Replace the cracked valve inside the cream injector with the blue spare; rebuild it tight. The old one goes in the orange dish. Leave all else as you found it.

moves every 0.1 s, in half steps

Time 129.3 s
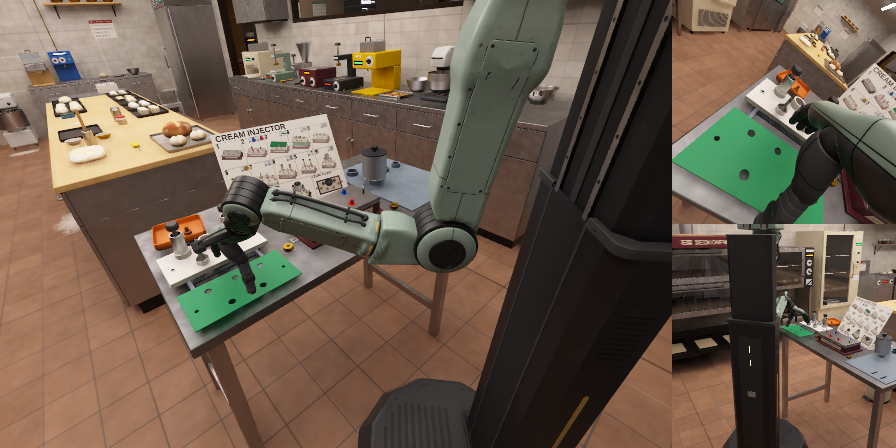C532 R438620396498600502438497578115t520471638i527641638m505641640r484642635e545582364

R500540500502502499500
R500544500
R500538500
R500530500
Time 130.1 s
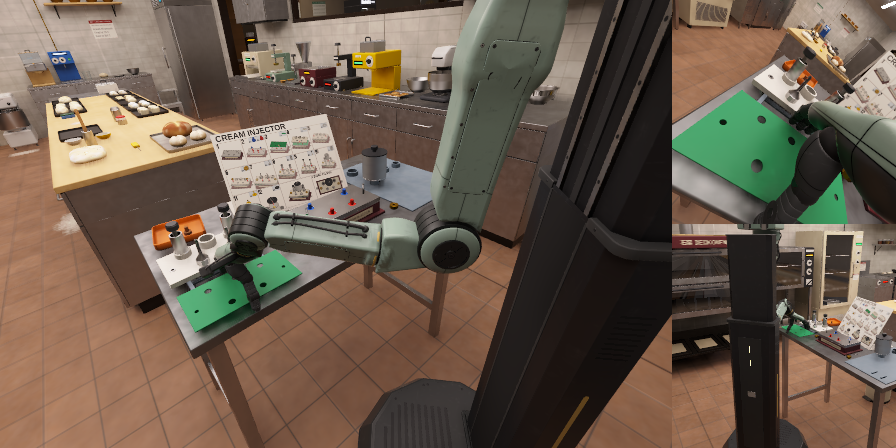C532 R438633396498600503439497579115t520471638i527641638m505641640r484642635e546582364

hold
hold
Rt500502501i500499501m500499501r500498502
Rt500505503i500496503m500496503r500494504
Ri500496503m500496503r500494504
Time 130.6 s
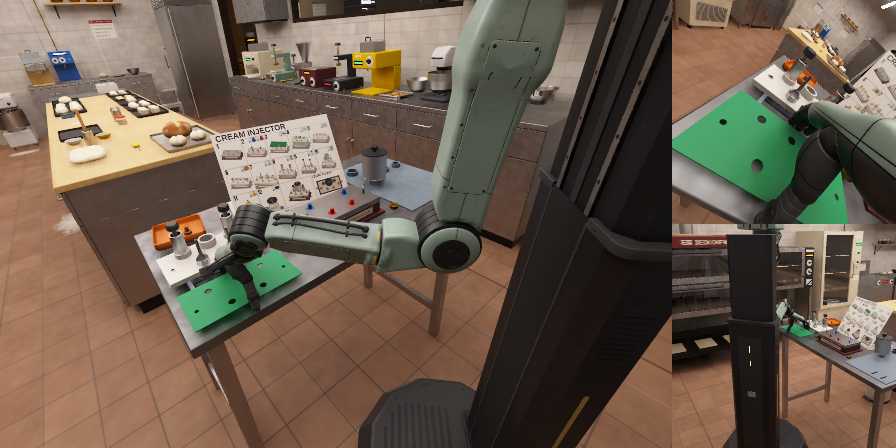C532 R438633396498600503439497579115t519474640i527639640m505639642r484638638e546582364

Ri500495503m500495503r500494504
Ri500496503m500495503r500495503
Rt500502501i500496503m500496503r500494503
Rt500502502i500496503m500496503r500494503
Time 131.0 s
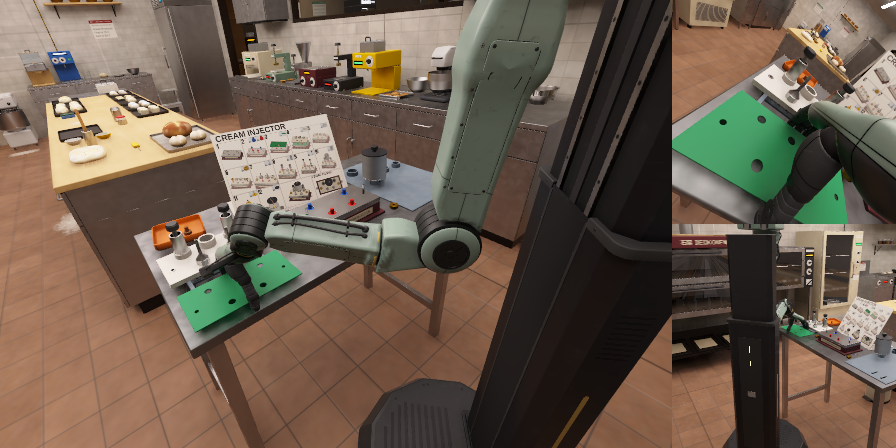C532 R438633396498600503439497579115t519476641i527634644m505633645r484632642e546582364

Rt500503502i500495503m500496503r499500500
Rt500504502i500495503m500495503r500502499
Rt500500499i500499501m500495503
Rm500494503
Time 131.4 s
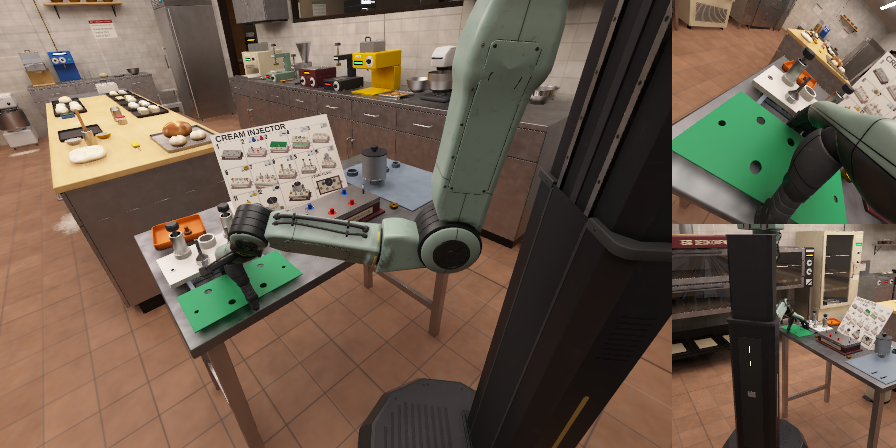C532 R438632396498600503439496579115t519477642i527632646m505631648r484633642e546582364

Ri500499500m500493502
Rm500492501
Rm500492501
Rt500502501i500497501m500498500
Rt500507503i500495502m500497501r500499500
Rt500510504i500493503m500496501
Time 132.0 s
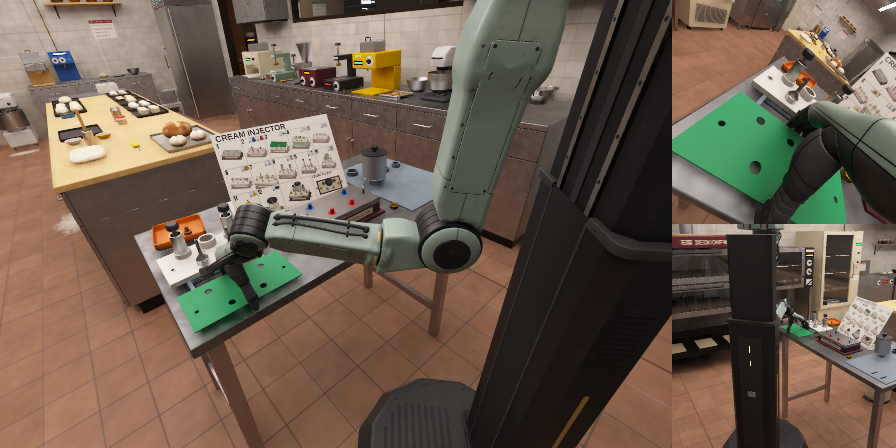C532 R438632396498600504439496579115t520478642i527631646m505629649r484632642e547582363

Rt500510503i500493502m500494501
Ri500491503
Rt499507502m500492501
hold
R500502500
R500498500
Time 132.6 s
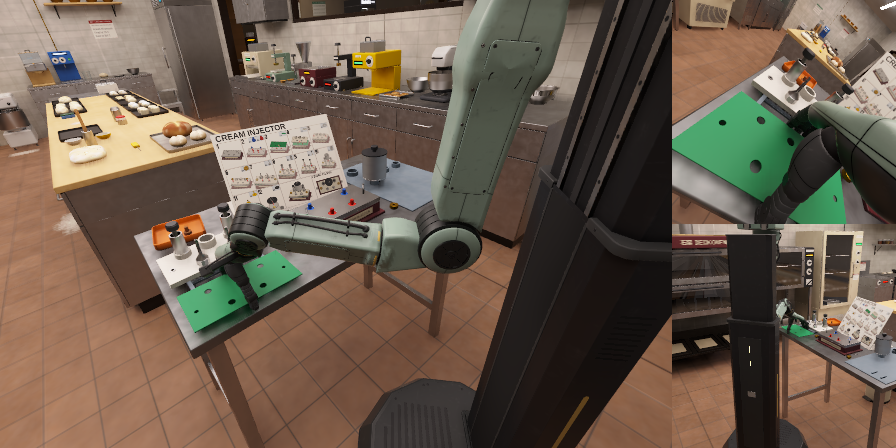C532 R438632396498600503438496579115t520480644i527632646m505629649r484632642e546582364

R500494500
R500488500
R500480500
R501476502t498506501i500490503
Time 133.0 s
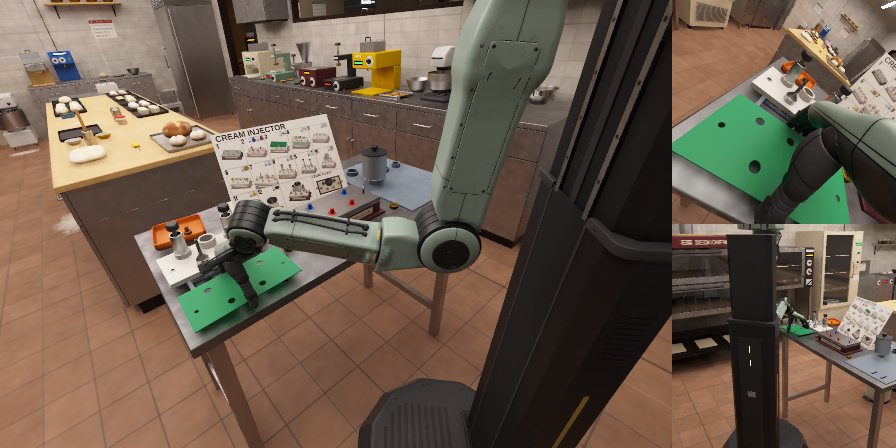C532 R438630396498600503439497579115t520480644i527632646m505629649r484632642e546582364

R501468502
R502460503
R505452509
R512446514
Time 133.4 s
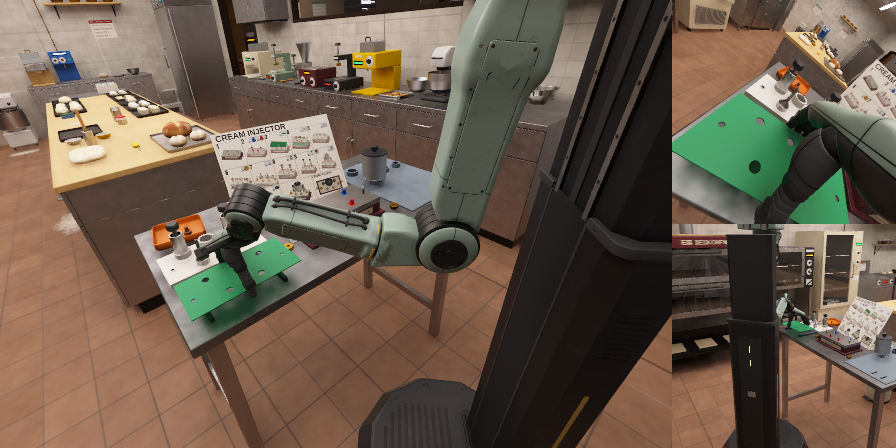C532 R439621397498600503439496579115t520480643i527631646m505629649r484632642e546582364

R522442527
R532442540
R543452556
R554466571t498505501m501492502
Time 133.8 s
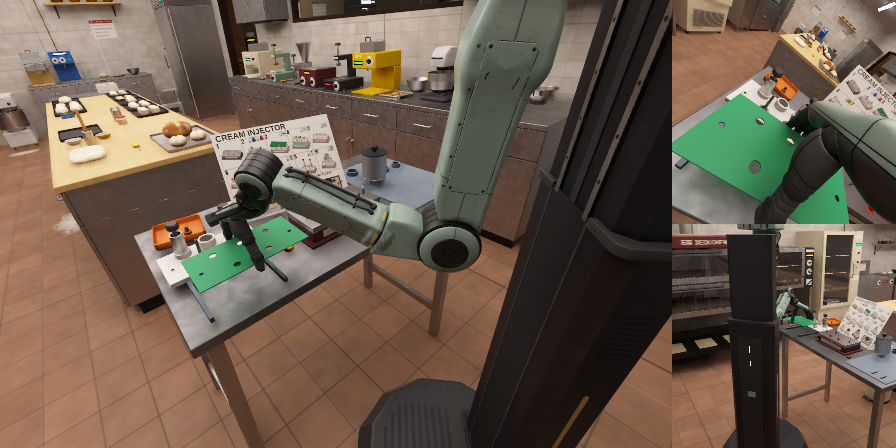C532 R445609406498600503438496579115t520480643i527631646m505629649r484632642e548582364

R562482577
R564492581
R562496582
R562498582
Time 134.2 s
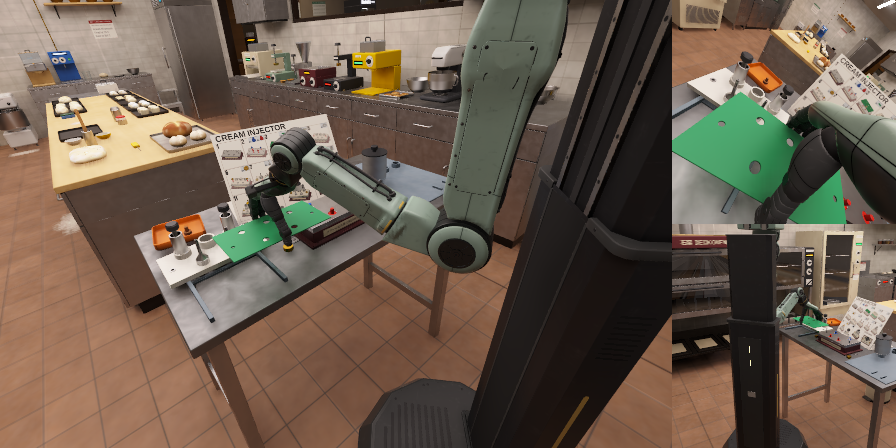C532 R459607423498600502438497579115t520479643i527630646m506628649r484632642e553582363

R563498579
R563500579
R564500581
R562500582
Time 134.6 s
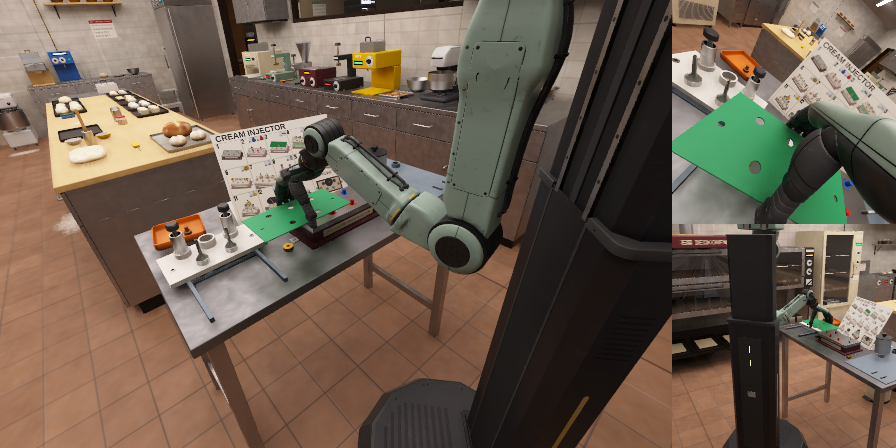C532 R474607441498600502438497579115t520479643i527630646m506628649r484632642e554582363

R561498580
R561498580
R558498575
R554500568
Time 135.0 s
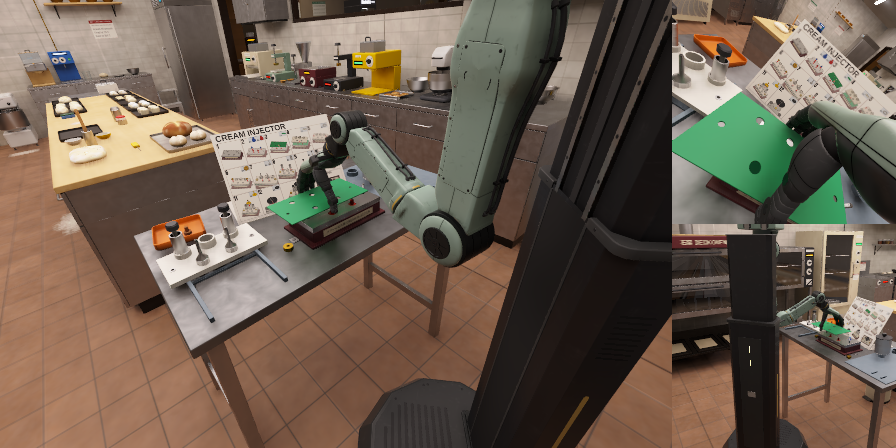C532 R487607459498600502438497579115t520479643i527630646m506628649r484632642e552582367

R545498560
R538500547
R526506534
R516514521
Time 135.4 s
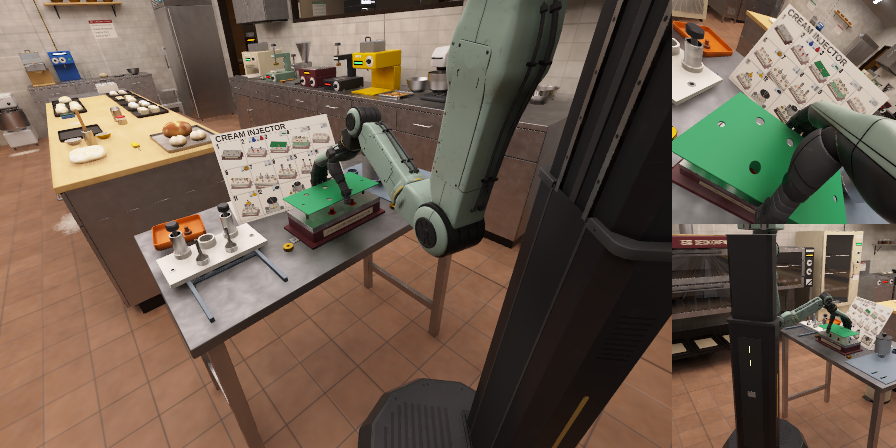C532 R496608469498600502438497579115t520479643i527630646m506628649r484632642e550581373

R508510509
hold
hold
Rt500506501i499490503m500493501
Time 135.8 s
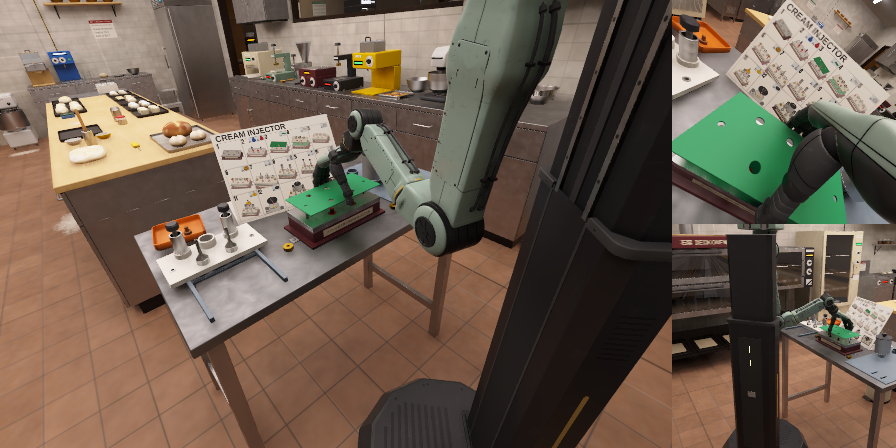C532 R497609471498600503438497579115t520479643i527630646m506628649r484632642e551581373

hold
R500500500
R501504502501500502500
R499504503
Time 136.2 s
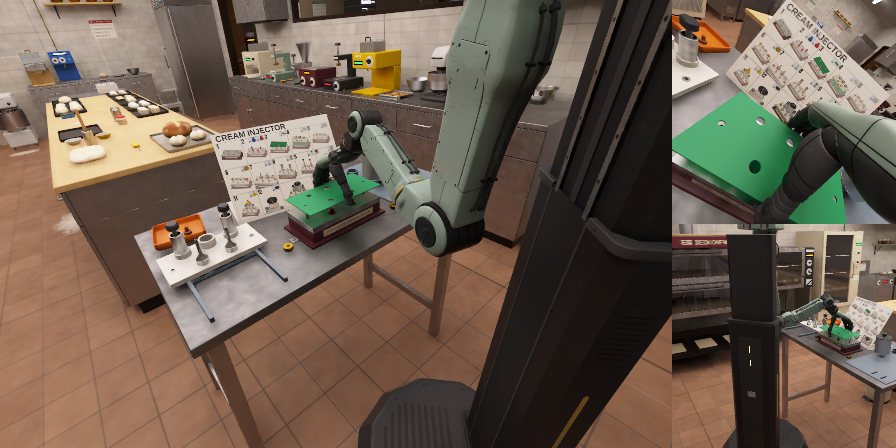C532 R497610471498600503439496579115t521479643i527630646m505628649r484632642e551581373

hold
R500498500
hold
hold
R502498499501498502500
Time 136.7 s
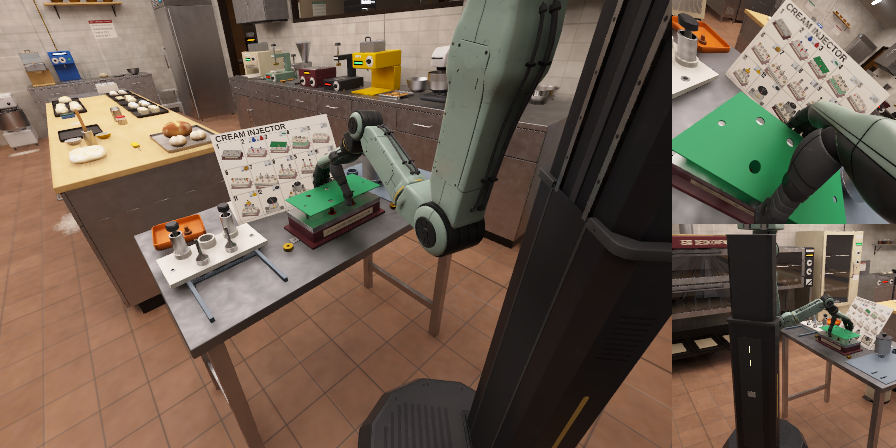C532 R497610471497600503438496579115t521479643i527630646m505628649r484632642e551581373

hold
hold
Rt498506501i500490503
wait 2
R500502500
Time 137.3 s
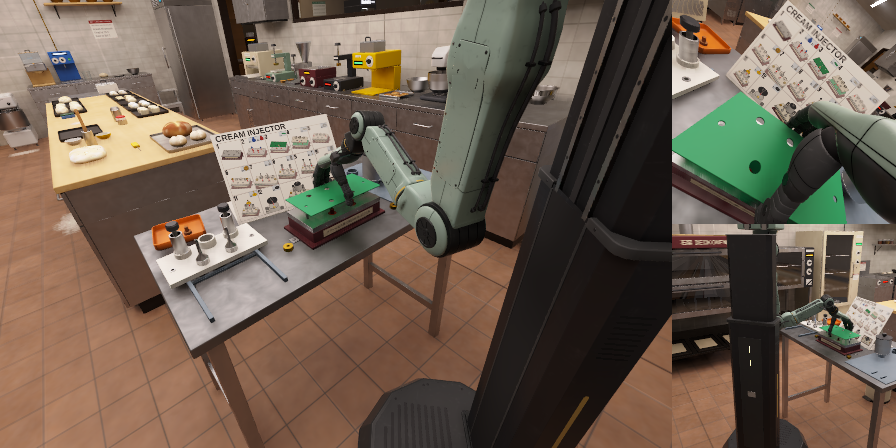C532 R497610471497600504438495578115t520479642i527630646m505628649r484632642e551581372

R500504500
R500506500500498500500
R500508500
R500508500
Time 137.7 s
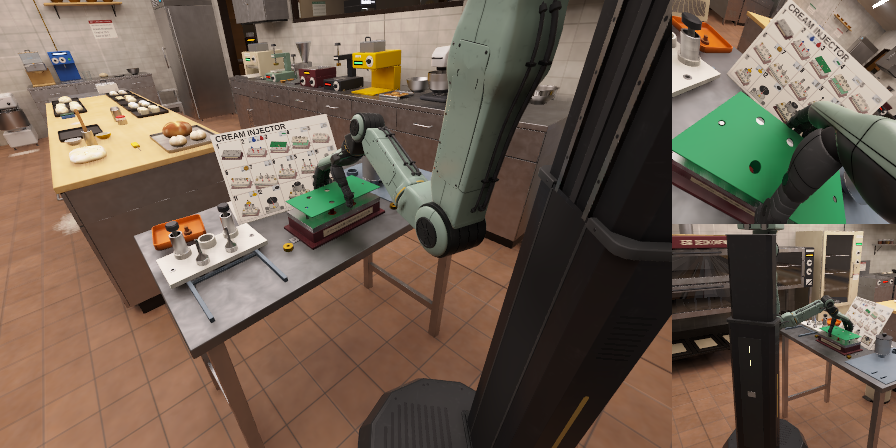C532 R497612471497600504437495578115t520479642i527630646m505628649r484632642e551581372

R499508498
R499508498
R500508500
hold
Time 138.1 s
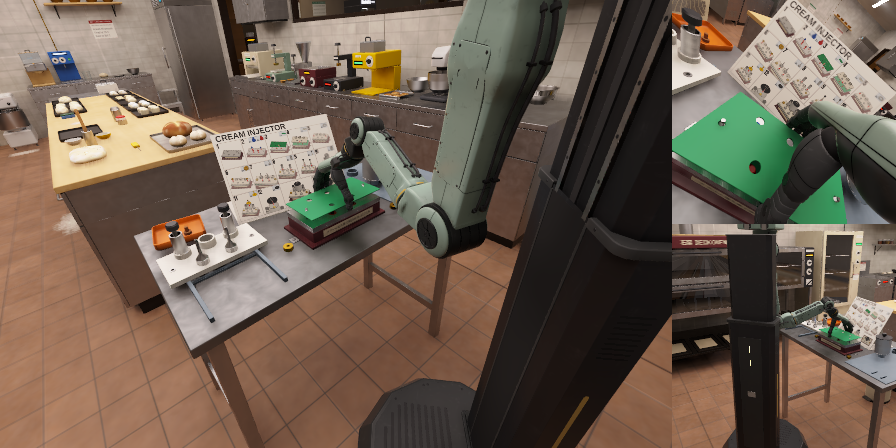C532 R497614471497600504437495578115t520479642i527630646m505628649r484632642e551582372

hold
hold
R501502497502502499500
R499506498
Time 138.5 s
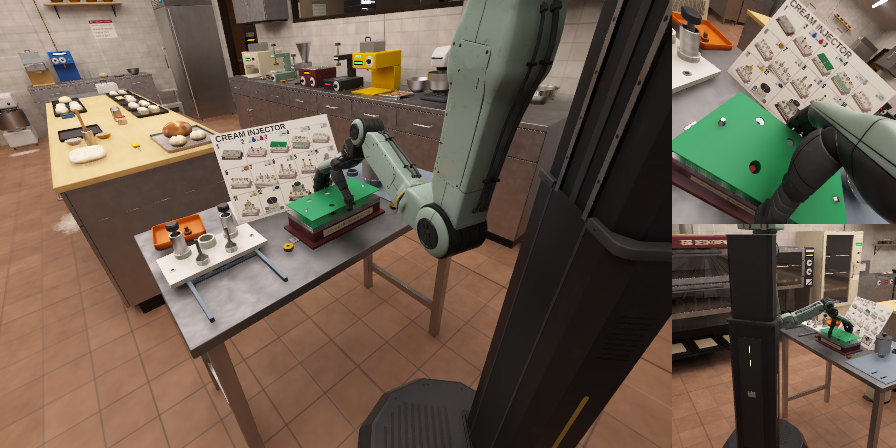C532 R497614471497600504438495578115t520479642i527630646m505628649r484632642e551582371

R499508498
R500506500
R500504500
R498502501
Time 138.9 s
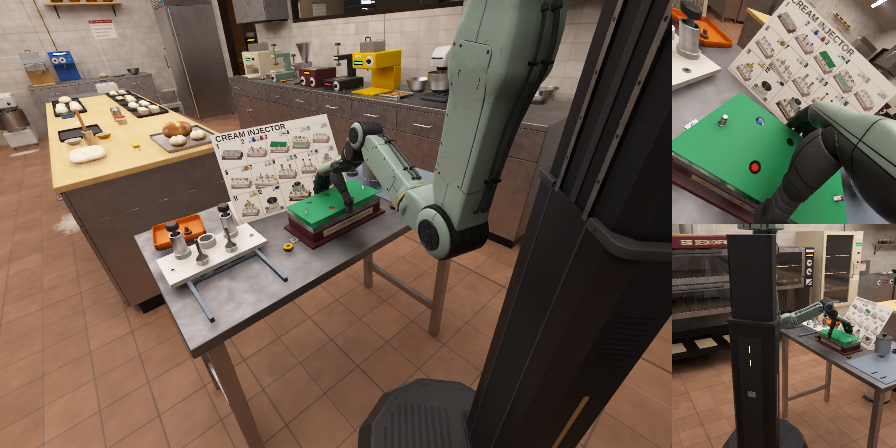C532 R497616471497600504438495578115t520479642i527630646m505628649r484632642e551582371

R499500498
R501498497
R503500498
R503500501
